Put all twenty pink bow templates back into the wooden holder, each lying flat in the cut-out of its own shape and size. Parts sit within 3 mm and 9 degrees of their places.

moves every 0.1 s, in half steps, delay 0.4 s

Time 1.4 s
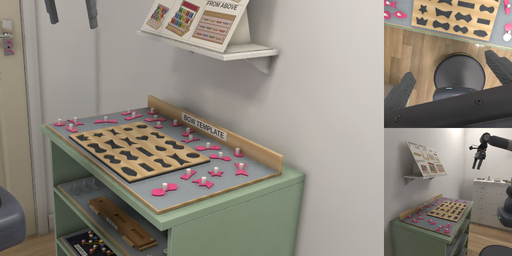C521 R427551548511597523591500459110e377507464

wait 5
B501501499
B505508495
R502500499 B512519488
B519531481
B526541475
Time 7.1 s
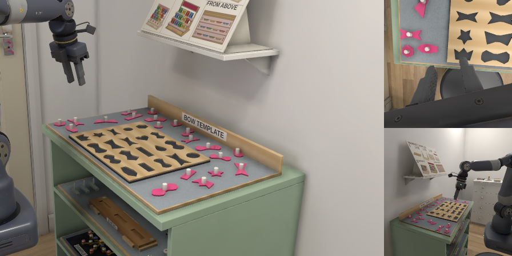C521 R413609607514597521584500445031e376536517

R453574556
R457568550
R465556540
R476544529
R486528517
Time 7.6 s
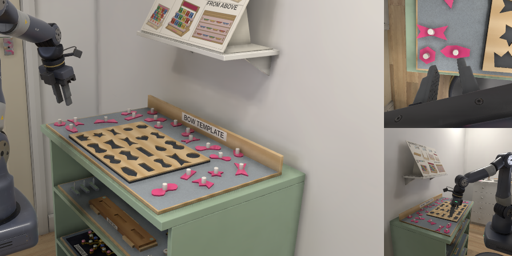C521 R398633625514597521584500445031e379538536

R494516507
R498506501
hold
hold
hold
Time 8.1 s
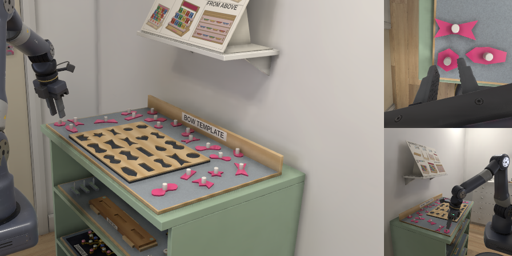C521 R393642631514597522584500445031e378541546

hold
hold
R501498497
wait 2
R503510503500500500495
R507522506500500500490
R507524506
R503516503
R502508499
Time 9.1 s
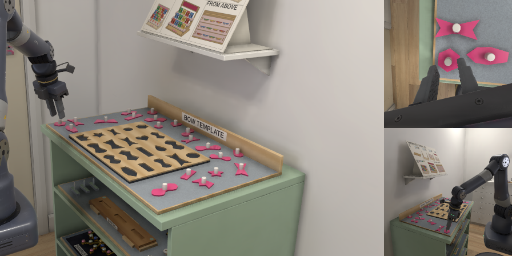C521 R394643631514597522584500445029e379541547

hold
hold
R499498498500500500486
hold
hold
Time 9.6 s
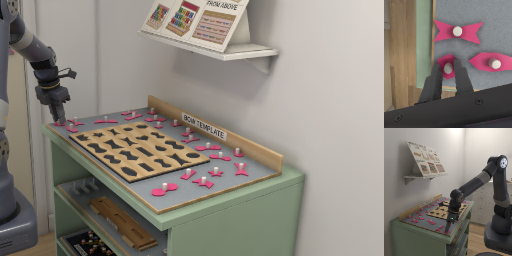C521 R394647632514597522584500445021e379542550

hold
R502498499
R504486498500502500500
R510474498500504500500
R529466496500510500500
R552468494500516500500
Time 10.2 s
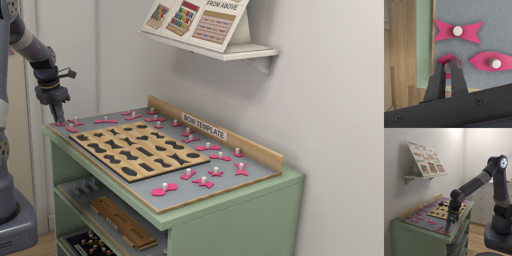C521 R394647632514597521584500445011e379542550

R579476495502518499500
R599486495502518499500
R607492493499516498500
R607496493499516498500
R607500493500518500500
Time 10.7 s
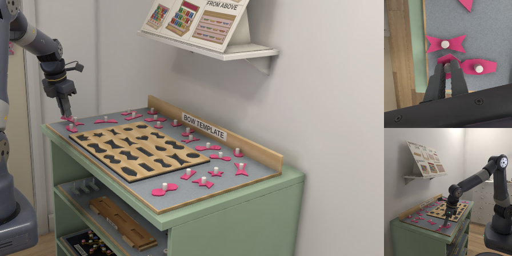C521 R408639631516597520576501435011e382541547

R609500492500518500500
R604500492499518498500
R604498492501518497500
R600500492502518499500
R590504494500516500500
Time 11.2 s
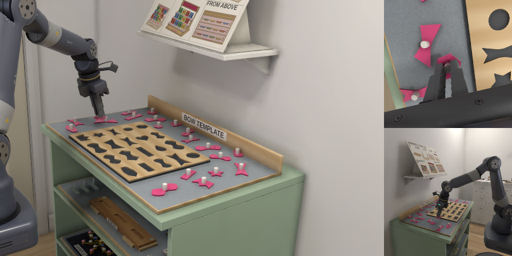C521 R435639630519597517566500425011e392544552

R573510496499514498500
R553514496499512498500
R531514497502510499500
R514514498502506499500
R504508498
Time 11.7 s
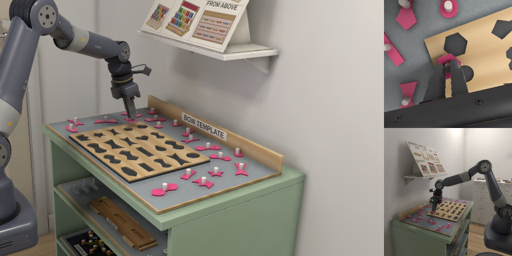C521 R460640629521597513553500415011e403550557

hold
hold
hold
hold
hold
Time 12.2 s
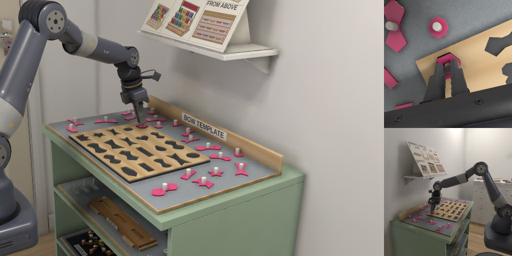C521 R464643628523597513549500413011e406552559

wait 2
R499502498
R500506500
hold
R503502501
R501500502
R498500501
R497498497
R498498495
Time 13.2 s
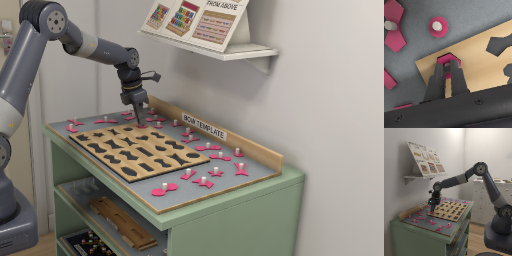C521 R465645629523597513549500413011e406552559

R500502496
R502504499
R500504500
hold
hold
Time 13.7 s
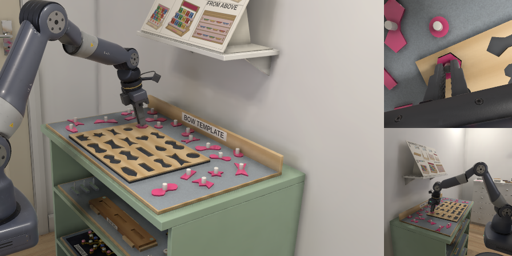C521 R464645629523597513549500413011e406552559

R499500498500502500511
hold
R499500498500500500500
hold
R502492499500498500504
R504484500502498499500
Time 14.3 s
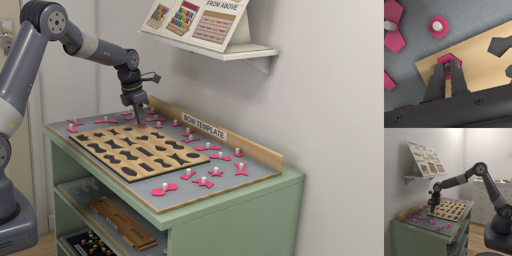C521 R465646629523597513548500413016e407553560

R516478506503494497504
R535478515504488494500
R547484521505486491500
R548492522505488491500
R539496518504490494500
